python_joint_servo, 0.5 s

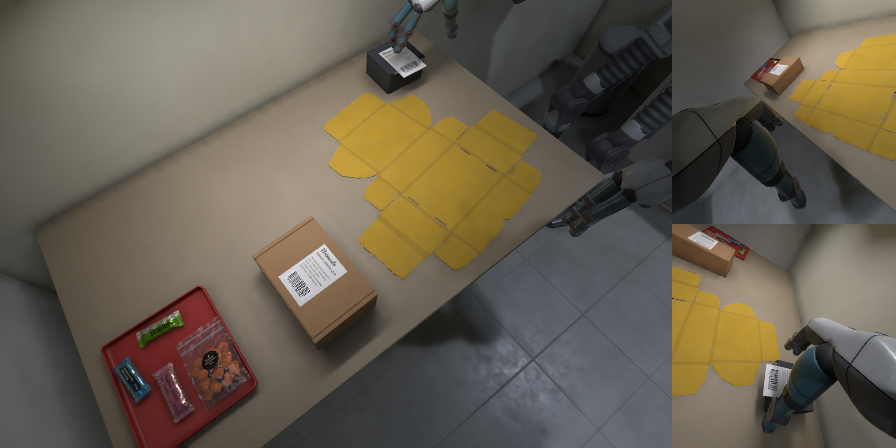R joints 61 11 -26 105 10 -100 28, 778 -64 162, 0 0 -100, 100 0 0, 119, tips 21 -14 152, 30 130 154, 6 130 155. L joints 36 51 8 113 49 -86 13, 653 493 187, 0 0 -100, -100 0 0, 119, tips 21 13 152, 30 -130 154, 6 -130 154. Torso joints 469. Base. Camera 1175 679 776, -8 -45 -89, -96 26 -4
right.servo_j([1.069, 0.196, -0.458, 1.830, 0.179, -1.742, 0.497])
right.gripper.move(0.119)
right.move_thumb(0.021, -0.014, 0.152)
right.move_index(0.030, 0.130, 0.154)
right.move_middle(0.006, 0.130, 0.155)
left.servo_j([0.628, 0.890, 0.147, 1.979, 0.862, -1.506, 0.226])
left.gripper.move(0.119)
left.move_thumb(0.021, 0.013, 0.152)
left.move_index(0.030, -0.130, 0.154)
left.move_middle(0.006, -0.130, 0.154)
torso.move(0.469)
base.move(0.000, 0.000, 0.000)

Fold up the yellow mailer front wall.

right.servo_j([1.070, 0.196, -0.458, 1.830, 0.179, -1.742, 0.496])
base.move(-0.017, 0.067, -0.068)
